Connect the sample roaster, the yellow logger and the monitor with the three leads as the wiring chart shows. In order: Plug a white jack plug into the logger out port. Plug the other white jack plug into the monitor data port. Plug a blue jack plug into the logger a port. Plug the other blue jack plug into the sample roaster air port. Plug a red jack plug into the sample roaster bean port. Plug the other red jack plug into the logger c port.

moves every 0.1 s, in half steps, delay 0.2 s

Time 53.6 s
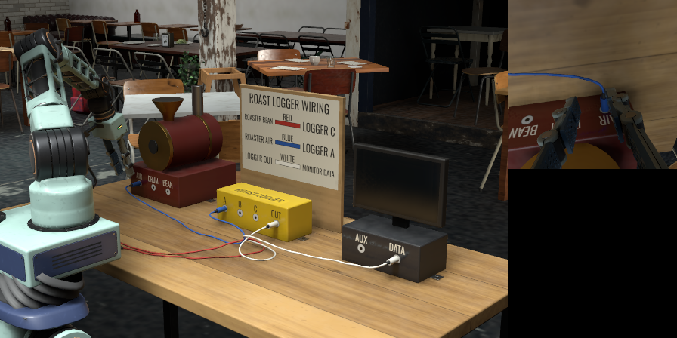C515 R399646803517594530414500550035e372542704

R508500404497446500500
R508500404497444500500
R508500404498444501500
R506502405498444501500
R507504407496446501500
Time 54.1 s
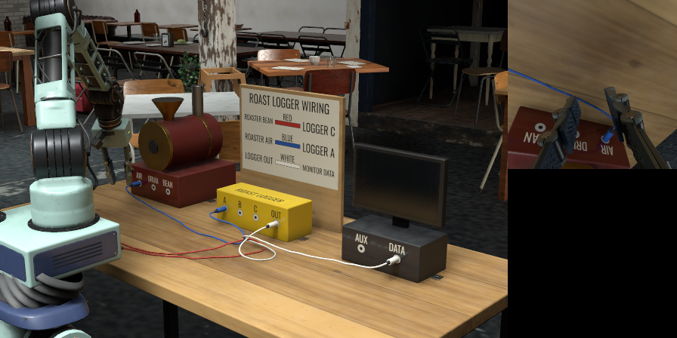C515 R402646775499593536400500496035e390522688

R509506406496446501500
R509508406498444501500
R508510404498444501500
R508512404496444501500
R508512404496444501500e541492462
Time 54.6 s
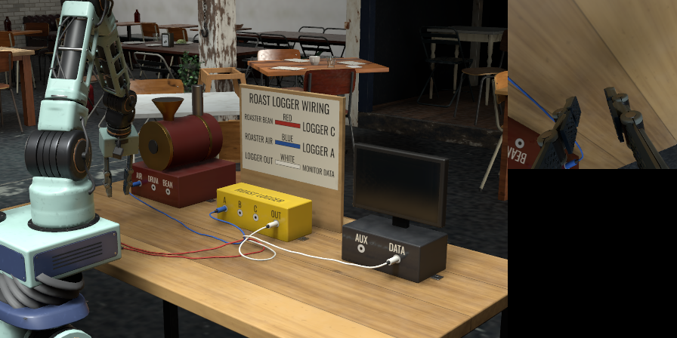C515 R404647750483594530415501447035e410514674

R509510408498446501500e533494464
R507510410498446501500e528494468
R505510420498452501500
R504508434498460501500
R504506452498472501500
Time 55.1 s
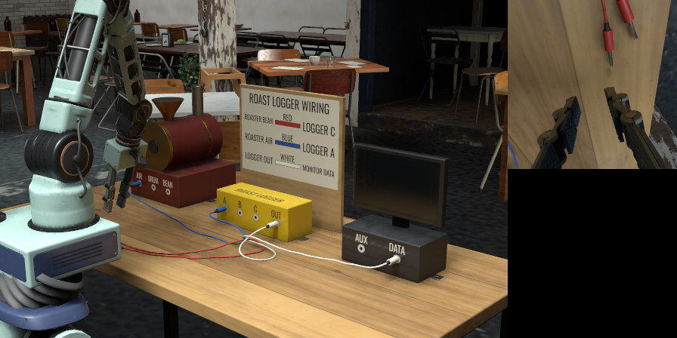C515 R406650728471594519446501416035e419512665

R504504468497482500500
R501502483497490500500
hold
hold
hold
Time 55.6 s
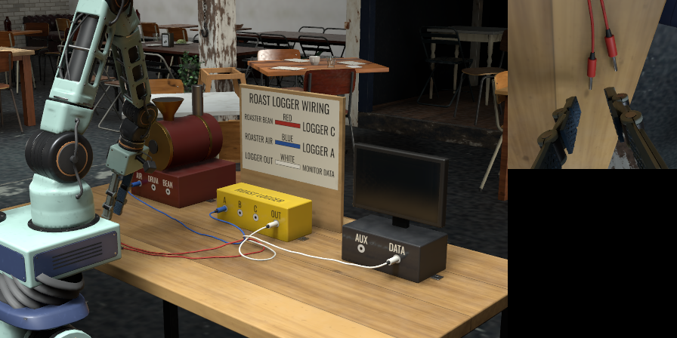C515 R407651720468594514460500409035e421512662

R502504499500506500500
R503510495500512500494
R505514490500520500500
R505516490500526500490
R505518488500528500500
R505522488500528500500
